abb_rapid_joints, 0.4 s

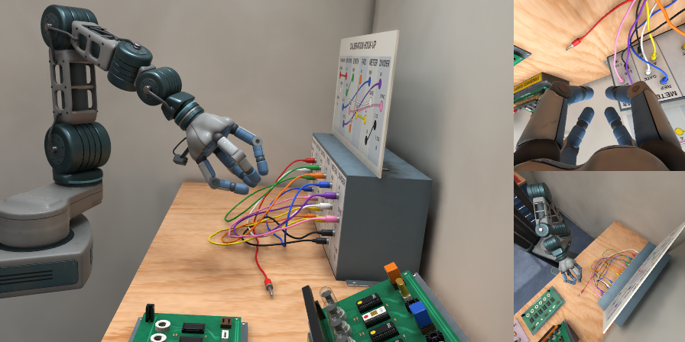R joints -54 113 -12 130 -17 12 -41, 461 -192 208, 61 -48 -63, 74 7 67, 34, tips 0 -26 158, 27 0 158, 0 26 158, -27 0 158. Torso joints 551. Base. Camera 87 -1054 447, 40 89 -23, 92 -39 6
MoveAbsJ [-53.5,113.1,-12.0,130.5,-16.9,12.4,-41.1], vmax, fine, tool0;
g_MoveTo 33.7;
Set_thumb [0.0,-26.4,157.6];
Set_index [26.9,0.0,157.6];
Set_middle [0.0,26.3,157.6];
Set_ring [-26.5,0.0,157.5];
Set_torso [550.5];
Set_base [0.0,0.0,0.0];

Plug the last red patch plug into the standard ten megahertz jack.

MoveAbsJ [-57.7,89.5,-8.3,126.3,24.6,16.3,-21.5], vmax, fine, tool0;
g_MoveTo 33.5;
Set_thumb [0.0,-26.1,157.6];
Set_index [26.2,0.0,157.7];
Set_middle [0.0,26.1,157.8];
Set_base [-0.1,0.0,0.0];
